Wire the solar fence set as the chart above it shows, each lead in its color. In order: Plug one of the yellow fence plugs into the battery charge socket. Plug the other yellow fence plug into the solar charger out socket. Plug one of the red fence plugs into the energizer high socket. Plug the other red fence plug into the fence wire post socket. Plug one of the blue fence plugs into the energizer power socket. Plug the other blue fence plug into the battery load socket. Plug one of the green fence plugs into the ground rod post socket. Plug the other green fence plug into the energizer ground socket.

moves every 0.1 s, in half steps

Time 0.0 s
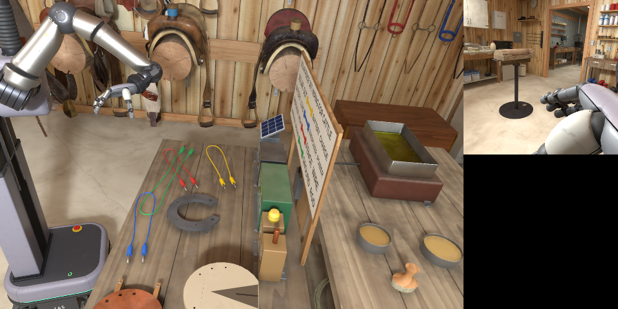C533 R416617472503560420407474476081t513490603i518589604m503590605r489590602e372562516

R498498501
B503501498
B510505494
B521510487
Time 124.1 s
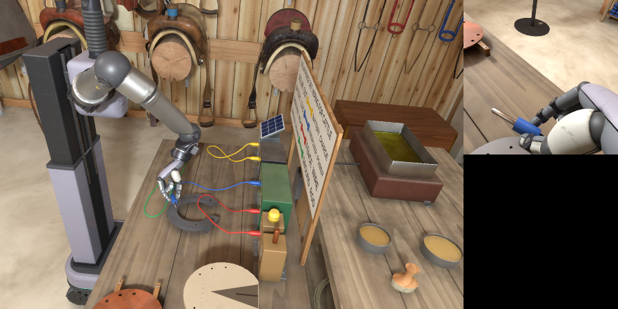C533 R464669442532581452407518469004t513528604i514550605m506538553r492536547e427577454

R561488579495454506500t501510497i501490496
R561492579496456508500t501507498i501493498
R563494578496456508500m500500501
R564498580496456508500r500500501
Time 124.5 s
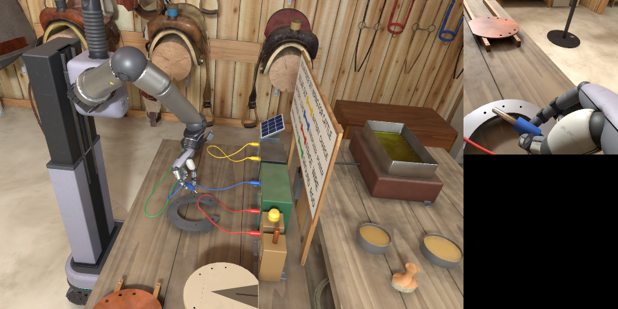C533 R475668456541582459418513444004t513528604i513551605m506538553r492536547e435576463

R562500581493454507500
R562502581493454507500
R564504580492454506500
R564506580493456507500
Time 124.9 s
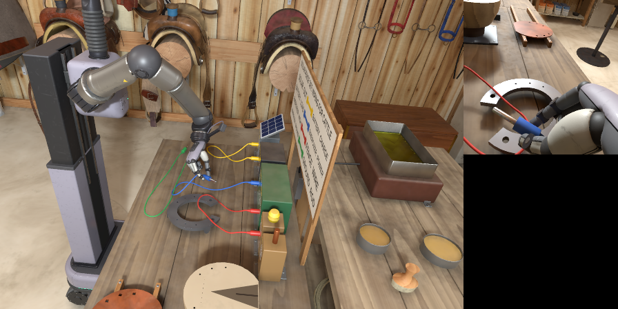C533 R487668470547582468435507424004t513528604i513551605m506538553r492536548e442578473

R564508580491456509500
R564510580493456510500
R564512577494454509500
R565514574497454510500
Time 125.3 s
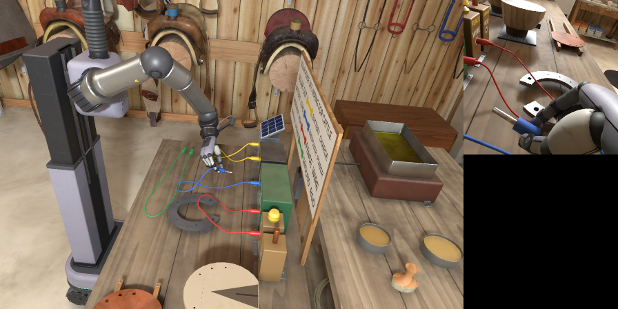C533 R498670484549584477457500410004t513528604i513551605m506538553r492536548e448581483

R563514568500452510500
R562518564503454510500
R563524558504456509500t502508498i501491497
R561528548506466508500t502507498
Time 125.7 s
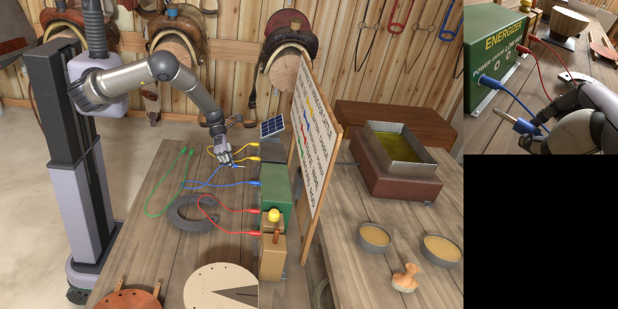C533 R509674495548587490483498401004t514528604i513551605m506538553r492536548e451586489

R553530533505476504500t501508498i501490497
R537524518504488502500t501510497i502489496r500500499
R520514508t500507498i501492498
hold
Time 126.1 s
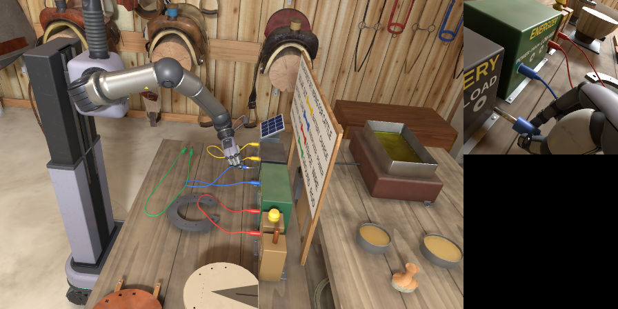C533 R517679500547588498494500400004t514527605i513550605m506538553r492536547e453591491

Rr500500501
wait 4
R497498500
hold
hold
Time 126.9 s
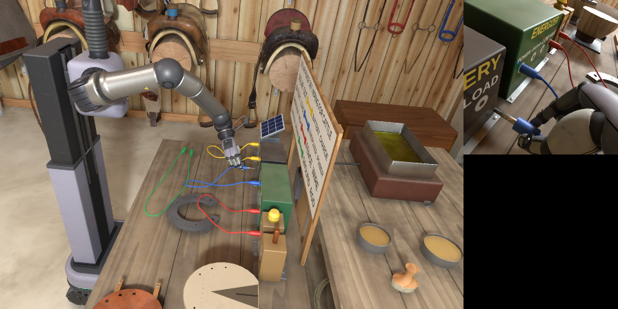C533 R517679499547588498494501400004t514528605i513551606m506538553r491536548e453591491

hold
R506498501500498500500
R512498504500496500500
R517498503
R517498503
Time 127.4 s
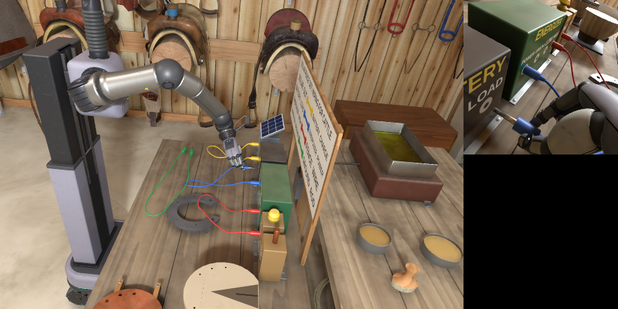C533 R519679500547588498495501400004t514528605i513551606m506538553r491536548e454592491

R516496501
R514496500
R514496500499500496500
R513498501499500488500
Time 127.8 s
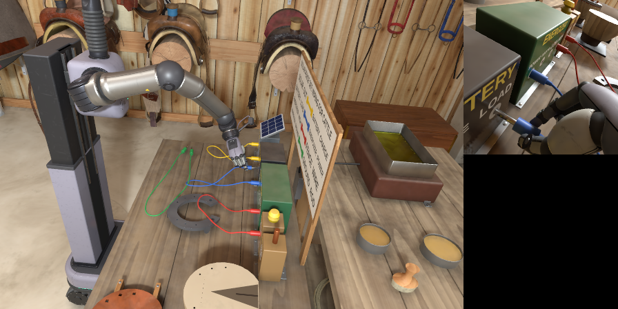C533 R521678499547588499496501400004t514527605i513551606m506538553r491536548e454593491

R506500501497500468500
R497502502496500449500
R491504501495500435500
R491506501495500435500
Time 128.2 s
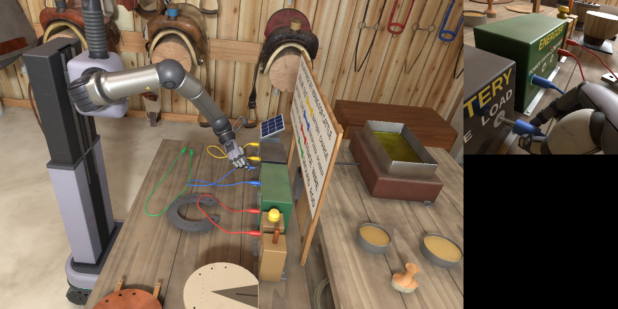C533 R522678499567574497496500400004t513527605i513551606m506538553r491536548e454593494

R494504502496500453500
hold
hold
hold
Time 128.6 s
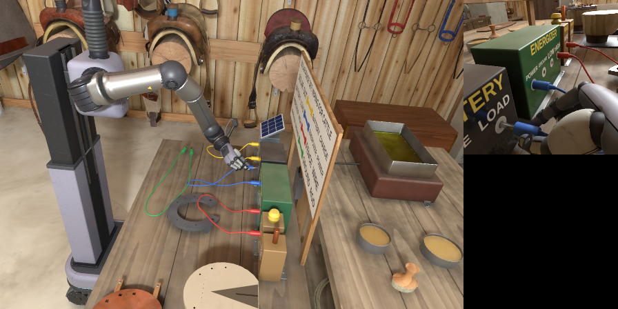C533 R522678499581559496496499400004t513527605i513551606m506538553r491536548e455595498

hold
R502500503t502512496i502487495m500499501
R505500504t503520493i504480491
R511502505t503522492i504478490
R517500503t503524490i505477489m500501499r500500499
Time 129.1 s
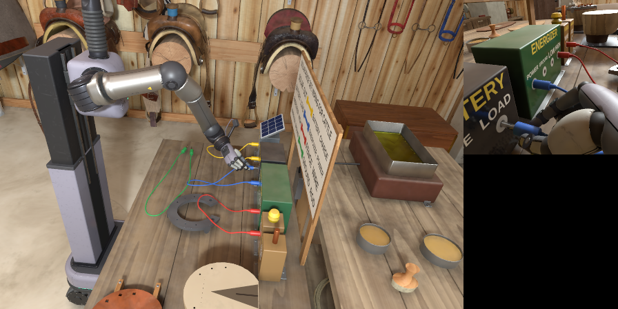C533 R523679500581559496495499400003t513528604i513549605m506537554r491536548e455595498

R521500502t504528487i506473485
R526500501t505532484i507469482
R530500501t506535480i508466478
R529502499t507539476i509463474
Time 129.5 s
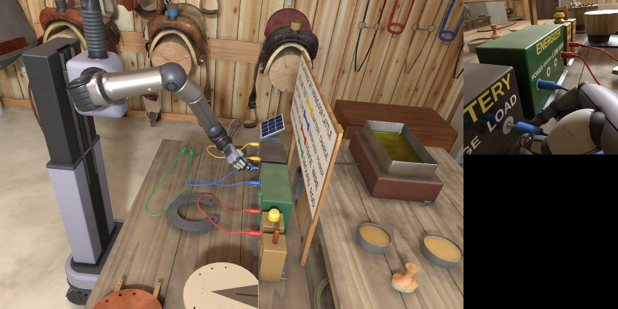C533 R525679500581559496495499400002t513529604i513549605m506538553r492536547e456597498

R530500501502498499500t508541472i510461469
R534502500
R539502499t508541472i510460470
R539504497t508539473
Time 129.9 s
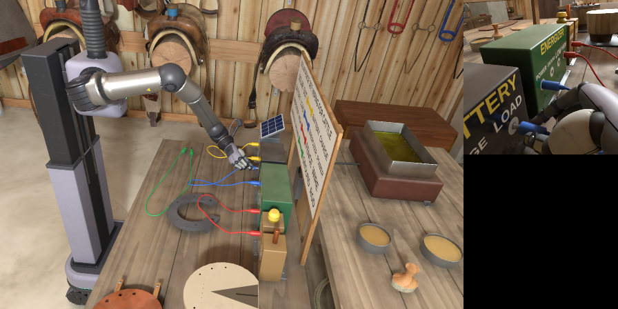C533 R527678500581559496496500400000t510532603i513552605m506538553r492536547e456598498

R537504496
hold
R521506495
R508504494
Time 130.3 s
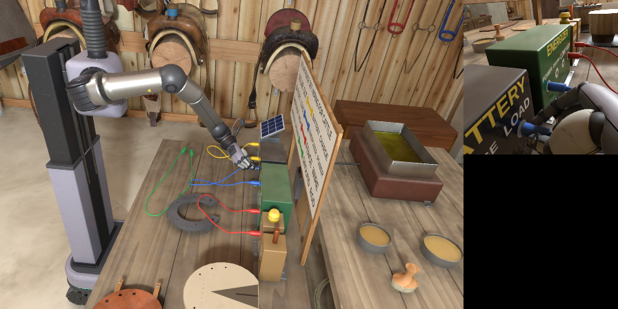C533 R529678500581559496495500400000t506533602i513552605m506538553r492536547e456598498

R505504494
hold
hold
hold
R512506496
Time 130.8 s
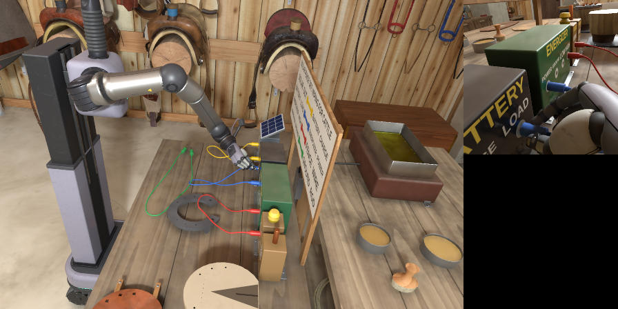C533 R529678500581559497496500400000t507532602i513552605m506538553r492536547e456598498

R515506497
R520506498
R525506497
R529506496
